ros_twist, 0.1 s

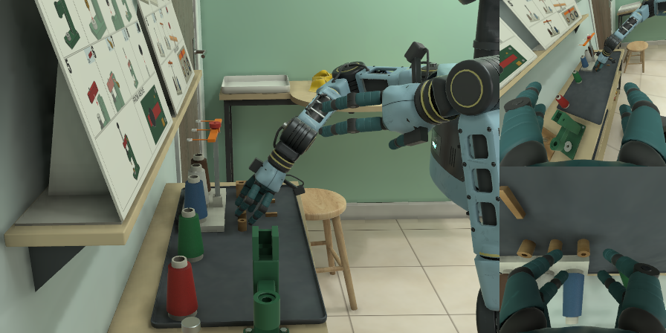R 510 -222 56, 57 0 -82, 0 100 0, 55, tips 18 -36 130, 19 36 130, -19 30 131, -19 -30 131. L 333 229 383, 48 -77 -42, -87 -39 -29, 112, tips 19 66 131, 19 -66 131, -19 -66 131, -19 66 131. Base. Camera 519 1091 621, -1 -94 -33, -100 2 -2

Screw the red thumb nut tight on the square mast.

right_twist: {linear: {x: -0.049, y: 0.003, z: 0.165}, angular: {x: -0.03, y: 0.54, z: -0.01}}
right_gripper: {position: 0.051}
right_thumb: {thumb_x: 0.000, thumb_y: 0.000, thumb_z: 0.000}
right_index: {index_x: 0.000, index_y: -0.013, index_z: 0.005}
right_middle: {middle_x: 0.000, middle_y: 0.000, middle_z: 0.000}
right_ring: {ring_x: 0.000, ring_y: 0.000, ring_z: 0.000}
left_twist: {linear: {x: 0.000, y: 0.000, z: 0.000}, angular: {x: 0.00, y: 0.00, z: 0.00}}
left_gripper: {position: 0.112}
left_thumb: {thumb_x: 0.000, thumb_y: 0.000, thumb_z: 0.000}
left_index: {index_x: 0.000, index_y: 0.000, index_z: 0.000}
left_middle: {middle_x: 0.000, middle_y: 0.000, middle_z: 0.000}
left_ring: {ring_x: 0.000, ring_y: 0.000, ring_z: 0.000}
cmd_vel: {linear: {x: 0.000, y: 0.000}, angular: {z: 0.00}}
